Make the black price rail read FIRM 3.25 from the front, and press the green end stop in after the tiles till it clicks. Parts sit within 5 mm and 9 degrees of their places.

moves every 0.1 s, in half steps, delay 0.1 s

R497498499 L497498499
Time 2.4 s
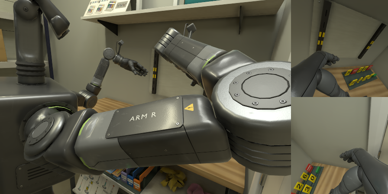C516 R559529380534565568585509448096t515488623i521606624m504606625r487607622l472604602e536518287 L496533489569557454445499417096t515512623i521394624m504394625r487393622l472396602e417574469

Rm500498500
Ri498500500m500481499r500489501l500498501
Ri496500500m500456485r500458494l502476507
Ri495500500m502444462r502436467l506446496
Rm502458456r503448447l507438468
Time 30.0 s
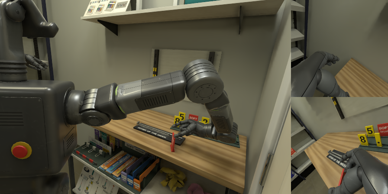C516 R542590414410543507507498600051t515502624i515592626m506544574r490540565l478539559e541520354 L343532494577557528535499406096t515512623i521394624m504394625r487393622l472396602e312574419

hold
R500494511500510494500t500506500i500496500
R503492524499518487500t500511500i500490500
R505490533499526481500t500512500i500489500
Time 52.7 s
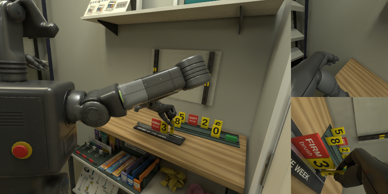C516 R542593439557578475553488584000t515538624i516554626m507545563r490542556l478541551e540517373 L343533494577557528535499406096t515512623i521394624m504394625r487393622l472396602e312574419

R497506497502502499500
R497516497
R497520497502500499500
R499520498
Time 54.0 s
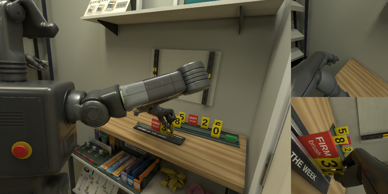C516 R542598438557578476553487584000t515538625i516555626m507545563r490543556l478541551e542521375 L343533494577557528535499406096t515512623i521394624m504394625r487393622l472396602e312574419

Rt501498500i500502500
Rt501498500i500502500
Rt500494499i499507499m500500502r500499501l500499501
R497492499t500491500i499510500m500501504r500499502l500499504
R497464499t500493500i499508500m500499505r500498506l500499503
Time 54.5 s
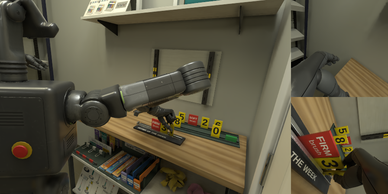C516 R542599438557578475553487584001t515535624i516557626m507545563r490543556l478541551e542521375 L343533494577557528535499406096t515512623i521394624m504394625r487393622l472396602e312574419

R501430502m499498507r500499504l501499506
R517402510r500497504l501499504
R539398521501498502500m499501503r500498503l501499504
R569422537501496502500m500500502r500499503e479454465
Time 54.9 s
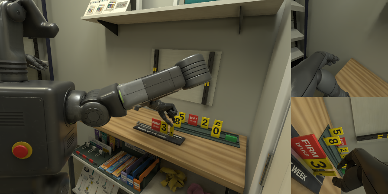C516 R543591439557578475553487584012t515528624i515566626m506544570r490541561l478540556e540514372 L343533494577557528535499406096t515512623i521394624m504394625r487393622l472396602e312574419

R594454550502496504500m500500502e491482484
R608484560501496502500m500500502r500500502e504508505
R614496562503494501500m500500502r500501502
R614500562503494501500
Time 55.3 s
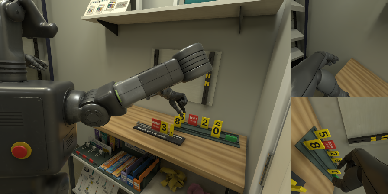C516 R559578448556579477552488585012t515527624i515566626m506544573r490539564l479539559e537509368 L343532494577557528535499406096t515512623i521394624m504394625r487393622l472396602e312574419

R612498563503494501500
R610498563503494501500
R609500562503494501500e519562542
R597512553e516564545
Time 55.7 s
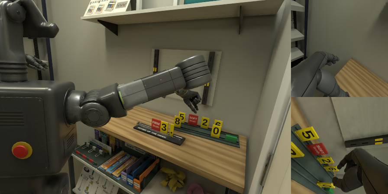C516 R581578460556580480549488586012t515527624i515566626m506544574r490540566l479539559e541518373 L343533494577557528535499406096t515512623i521394624m504394625r487393622l472396602e312574419

R583522546500496500500e511562547
R567538538500496500500
R548554524
R526556511502498499500
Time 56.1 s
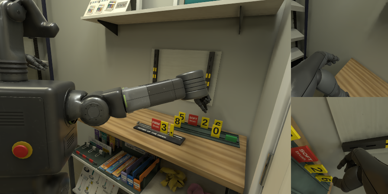C516 R598581470555581481547489588012t515527624i515566626m506544574r490540566l479539559e543529382 L343533494577557528535499406096t515512623i521394624m504394625r487393622l472396602e312574419

R509538501
hold
hold
hold
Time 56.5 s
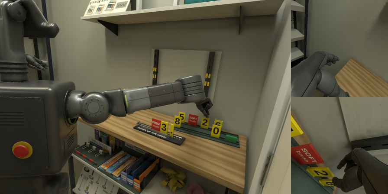C516 R602589471555581482546488588012t515527624i515566626m506544574r490540566l479539559e543532384 L343533494577557528535499406096t515512623i521394624m504394625r487393622l472396602e312574419

R499516498t500502500i500497500
R499534498t500505500i500494500
R498546496i500493500
R497542497t500504500i501493500
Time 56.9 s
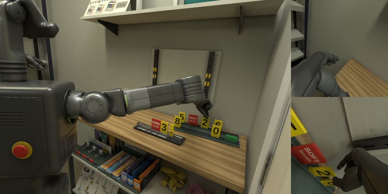C516 R602592471555581482546488588009t515529624i515564626m506544574r490540566l479539559e543533385 L343533494577557528535499406096t515512623i521394624m504394625r487393622l472396602e312574419

R497530497t500504500i501493500
R497516499t500504500i501493500
R499504498t500504500i501493499
Rt500505500
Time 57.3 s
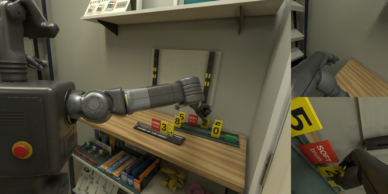C516 R601599471556581482546488588000t515534624i516555626m506544574r490540566l479539559e543535387 L343533494577557528535499406096t515512623i521394624m504394625r487393622l472396602e312574419

Rt500502499
Rt500506498i501492498m500500499r500500499l500500499
Rt501510496i502487495m500500497r500500497l501500497
R494484496t501511496i502487495
R488460492t501512496i502487495m500500497r500500497
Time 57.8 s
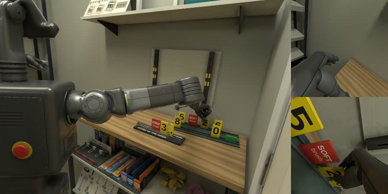C516 R602600471556581482546488588000t515536624i516552626m506544573r490540565l479539558e543535387 L343533494577557528535499406096t515512623i521394624m504394625r487393622l472396602e312574419

R478446483i502488496m500500497r500500497l501500498e509498464
R465458473500502500500m500500497l500500498e505480464
R458476465m500500497r500500497l500500498e498456468
R456484462500504500500m500500497r500500497l500500498e494448474
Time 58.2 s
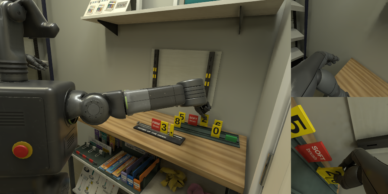C516 R598593469555581482546488588000t515536624i517551626m506544569r490540561l479539555e544534381 L343533494577557528535499406096t515512623i521394624m504394625r487393622l472396602e312574419

R448486456e492444469
R429490442500504500500t502512496i502489496m500500497r500501498l500501498
R416492431500504500500
R408494423498506501500
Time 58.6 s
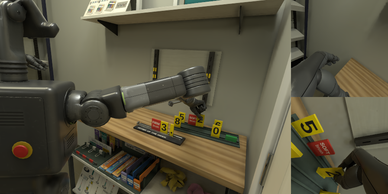C516 R588591461556581481547487587000t515535624i517551625m506544566r490540558l479540553e542523376 L343533494577557528535499406096t515512623i521394624m504394625r487393622l472396602e312574419

R408496423498506501500i501491496m500501498r500501499l500501499
R407498425498506501500
R407498425498506501500
R407498425498506501500r499501499l500501499
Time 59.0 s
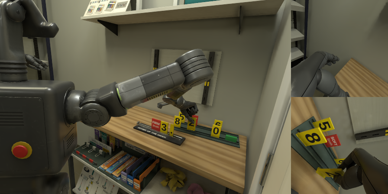C516 R573590448555581480550487586000t515534624i517550625m506544564r490541557l478541552e539512368 L343533494577557528535499406096t515512623i521394624m504394625r487393622l472396602e312574419

R415502433498506501500
R431510448
R454512467
R478508483
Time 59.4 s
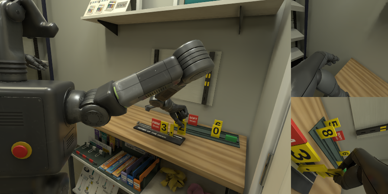C516 R555591434554581478553488584000t515534624i517549625m506545563r490542556l478542551e536507364 L343532494577557528535499406096t515512623i521394624m504394625r487393622l472396602e312574419

R491502495
R497498499
Rt503514496i501493498r500501499
R500498500500502500500
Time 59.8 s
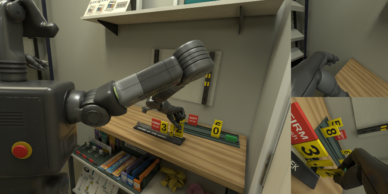C516 R552593432554581477553488584000t515534624i517549625m506545563r490542556l478542551e536507364 L343533494577557528535499406096t515512623i521394624m504394625r487393622l472396602e312574419

R502500504502512504500e503504512
R503502507500522506500
R502506506500520506500
R499510503
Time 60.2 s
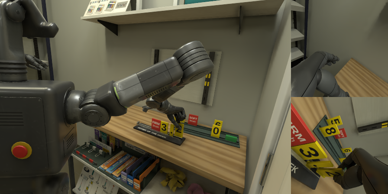C516 R553593432550582474559489580000t515535624i517550625m506545563r490543556l478542551e537508366 L343532494577557528535499406096t515512623i521394624m504394625r487393622l472396602e312574419

R497514499500502500500
R497516499
R497516499
R496512502
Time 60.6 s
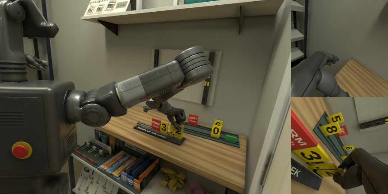C516 R553596433548583471563490577000t515535624i517550625m506545563r490543556l478542551e539511368 L343533494577557528535499406096t515512623i521394624m504394625r487393622l472396602e312574419

R496506502
hold
hold
R491498504
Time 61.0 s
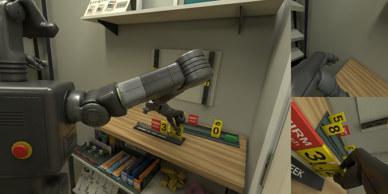C516 R552598433548583471563490577000t515535624i517550625m506545563r490543556l478542551e539513369 L343533494577557528535499406096t515512623i521394624m504394625r487393622l472396602e312574419

R480498510
R470498516
R461498522
R451498528t503514495
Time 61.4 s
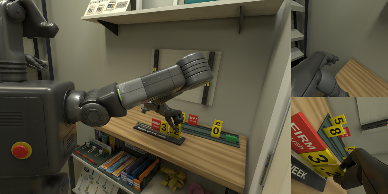C516 R550598435548583472563490577000t515535624i517550625m506545563r490543556l478542551e540516370 L343532494577557528535499406096t515512623i521394624m504394625r487393622l472396602e312574419

R444500533
R444500533
R452498530
R461498522
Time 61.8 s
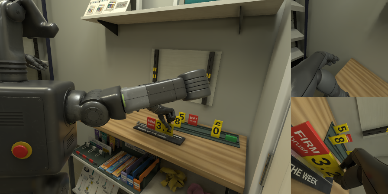C516 R540598441548583472563490577000t515535624i517551625m506545563r490543556l478542551e544529376 L343533494577557528535499406096t515512623i521394624m504394625r487393622l472396602e312574419

R474498515
R485498506
hold
hold
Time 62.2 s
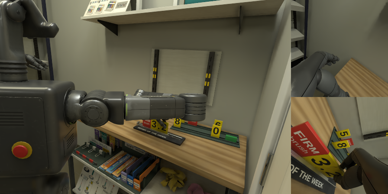C516 R535598445548583471563490577000t515535624i517551625m506545563r490543556l478542551e546547379 L343533494577557528535499406096t515512623i521394624m504394625r487393622l472396602e312574419

hold
Rt502507498i501496499
R497498499t499500500i500501500
Rt500499500
R497494499t500498500i499501500
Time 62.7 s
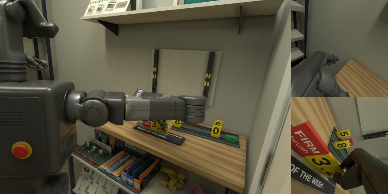C516 R534598445548583472563490577000t514534624i517551625m506545563r490543556l478542551e546548379 L343533494577557528535499406096t515512623i521394624m504394625r487393622l472396602e312574419

R498466501t501499500i500503501
R501432502t500499499i499505501
R513404516501496497500t500493499i498515500m500499504r500499504l500499503e500434494
R526398533499494498500t500490500i498517500m500498507e491400499
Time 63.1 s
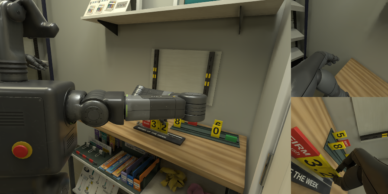C516 R535593445548583472563490577002t515531624i517552626m506545563r490543556l478542551e546546379 L343533494577557528535499406096t515512623i521394624m504394625r487393622l472396602e312574419

R546424561499492498500t500493500i499512499m500498508r500498507l501498506e486400508
R562456585499490498500t500499500m500500504r500499504l500499504e481420523
R574486597501488497500t500503500i500500499m500500502l500500503
R578496602501488497500t500504500i500499500m500500502r500500502l500500502
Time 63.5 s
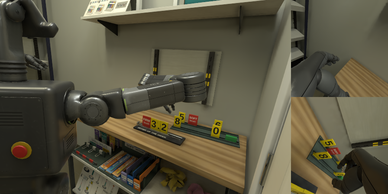C516 R544578458551582474558490581016t515524624i515567625m506543571r490541562l478540556e543529381 L343533494577557528535499406096t515512623i521394624m504394625r487393622l472396602e312574419

R580498601501488497500m500500502r500500502
R577500598503486497500m500500502r500500502
R575512595503486497500m500501502r500500502l501500501
R569532584503488497500
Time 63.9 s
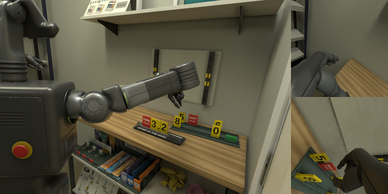C516 R558578475554581477552490585012t515527624i515566626m506543573r490541564l478540558e539522390 L343533494577557528535499406096t515512623i521394624m504394625r487393622l472396602e312574419

R551552561501492497500
R531560533501494497500l500499501
R512542508
R506518498
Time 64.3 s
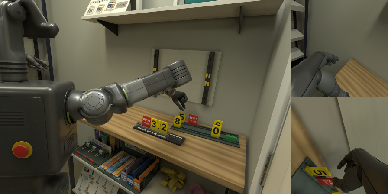C516 R568588489556580480547489588012t515527624i515566626m506544574r490540566l478539559e534522402 L343533494577557528535499406096t515512623i521394624m504394625r487393622l472396602e312574419

R500502496502498499500
hold
hold
R499514498t500504500i500495500
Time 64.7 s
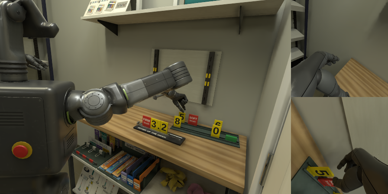C516 R569589488557580481546488588012t515527624i515566626m506544574r490540566l478539560e534523402 L343532494577557528535499406096t515512623i521394624m504394625r487393622l472396602e312574419

R498532496
R498544496i500494500
R498542496t500503500i500494500
R499532498t500503500i501494500
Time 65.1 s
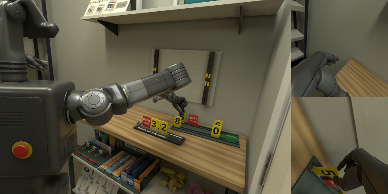C516 R569596488557580481546488588006t515531624i515560626m506544574r490540566l478539560e534525403 L343533494577557528535499406096t515512623i521394624m504394625r487393622l472396602e312574419

R497518499502502499500t500503501i501494500
R497504499t500503500i501494499
Rt500504500i501495499
Rt500506500
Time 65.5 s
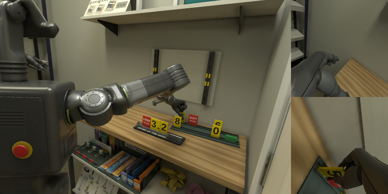C516 R569600488557580481547488588000t515534625i516554626m506544574r490540566l478539560e533526405 L343533494577557528535499406096t515512623i521394624m504394625r487393622l472396602e312574419

Rt500503499
Rt501507497i501493497m500500498r500500499l501500499
Rt501510496i502488495m500500497r500500497l501501497
Rt501511496m500500497
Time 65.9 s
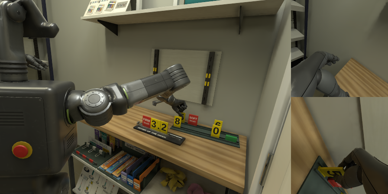C516 R569600488557580481547488588000t515536624i517553625m506544573r490540565l479539559e533526405 L343533494577557528535499406096t515512623i521394624m504394625r487393622l472396602e312574419

Rm500500497r500500497
R498496496m500500497r500500497l501500498
Ri501490496m500500497l500500498
Rm500500497r500500497l500500498
Rm500500497r500501497l500500498
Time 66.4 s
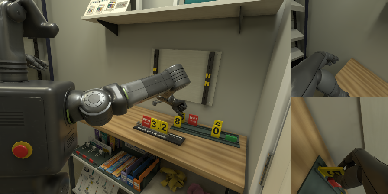C516 R569600488557580481547488588000t515536624i517552625m506544569r490540561l479540555e533526405 L343533494577557528535499406096t515512623i521394624m504394625r487393622l472396602e312574419

hold
R499480498m500500497r500501497l500501498
R498452496
R495420487
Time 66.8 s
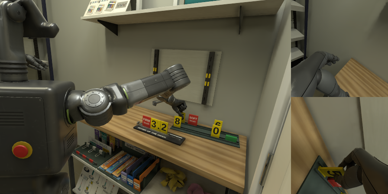C516 R569599488557580481547488588000t515536624i517552625m506544566r490541558l479540553e534526405 L343533494577557528535499406096t515512623i521394624m504394625r487393622l472396602e312574419

R489400472500502500500m500501498r500501499l500501499
R482400449500504500500
R471416423
R469446418498504501500
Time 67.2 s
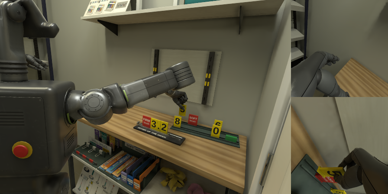C516 R567583484557580481547487587000t515536624i517552625m506545563r490542556l478542552e537522396 L343533494577557528535499406096t515512623i521394624m504394625r487393622l472396602e312574419

R475472433
R482490451
R485496458499504498500e520554468
R483496459e518558469
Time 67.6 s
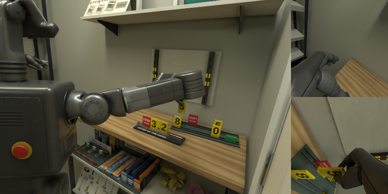C516 R562576471556581480548488587000t515536624i517552625m506545563r490542556l478542551e543529383 L343533494577557528535499406096t515512623i521394624m504394625r487393622l472396602e312574419

R485494458e514552471
R479494454e506504467
R476494445498502501500e499452460
R476496434e491422452
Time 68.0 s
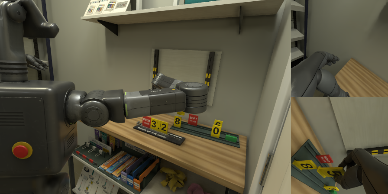C516 R559576464556580480550487586000t515536624i517552625m506545563r490542556l478542551e545537377 L343533494577557528535499406096t515512623i521394624m504394625r487393622l472396602e312574419

R475500428500504500500e487424451
R469508413500504500500
R465520402500506500500
R465546402498506501500
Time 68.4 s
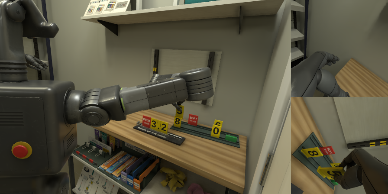C516 R554576451556580479551487585000t515536624i517552625m506545563r490542556l478542551e543522368 L343533494577557528535499406096t515512623i521394624m504394625r487393622l472396602e312574419

R470568420
R480576450498504501500
R489564479
R495540493
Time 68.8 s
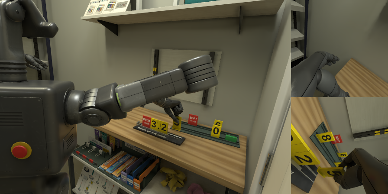C516 R549587435555580477553487584000t515536624i517552625m506545563r490542556l478542551e541516361 L343532494577557528535499406096t515512623i521394624m504394625r487393622l472396602e312574419

hold
hold
R497496499
hold
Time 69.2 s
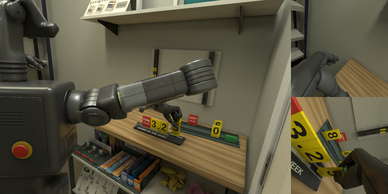C516 R549593434555580476554488583000t515536624i517552625m506545563r490542556l478542551e542519363 L343533494577557528535499406096t515512623i521394624m504394625r487393622l472396602e312574419

R498504501501502502500
R500512500503506503500
R500520500503508503500
R497520499
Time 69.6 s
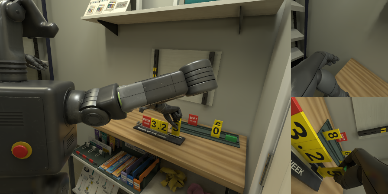C516 R548594434554581476555488582000t515536624i517552625m506545563r490542556l478542551e542520364 L343532494577557528535499406096t515512623i521394624m504394625r487393622l472396602e312574419

R496518502
R496512502
R496508502
Rt503510497r499501499l500500499
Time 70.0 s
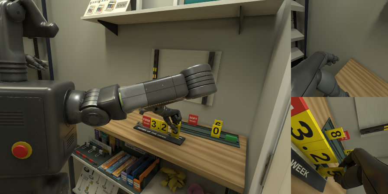C516 R548598435553581475557487581000t515536624i517552625m506545563r490542556l478542551e543523366 L343533494577557528535499406096t515512623i521394624m504394625r487393622l472396602e312574419

hold
hold
R491498504
R480498510
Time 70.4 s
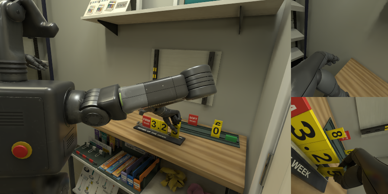C516 R548598435553581475557487581000t515536624i517552625m506545563r489543556l478542551e543523366 L343533494577557528535499406096t515512623i521394624m504394625r487393622l472396602e312574419

R470498516
R465498521
R461498522
R460498523
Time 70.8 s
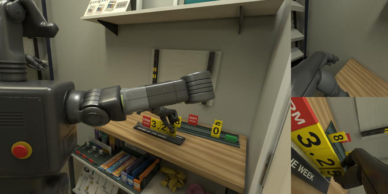C516 R544598438553581475557487581000t515536624i517552625m506545563r489543555l478542551e545529370 L343533494577557528535499406096t515512623i521394624m504394625r487393622l472396602e312574419

R464498519
R475498512
R487498505
R494498502
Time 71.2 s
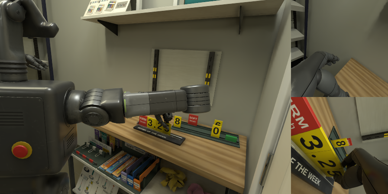C516 R538598441553581475557487581000t515536624i517552625m506545563r489543555l478542551e546539375 L343533494577557528535499406096t515512623i521394624m504394625r487393622l472396602e312574419

hold
hold
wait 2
R497498499
R498500501
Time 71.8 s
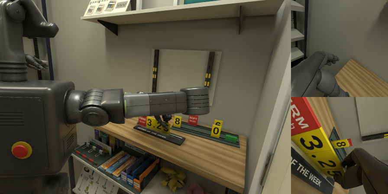C516 R537598442553581475557487581000t515536624i517552625m506545563r489543555l478542551e546540375 L343533494577557528535499406096t515512623i521394624m504394625r487393622l472396602e312574419

hold
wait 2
Rt501505498i501495498
R496500500t500499500i500499500
Ri500501500
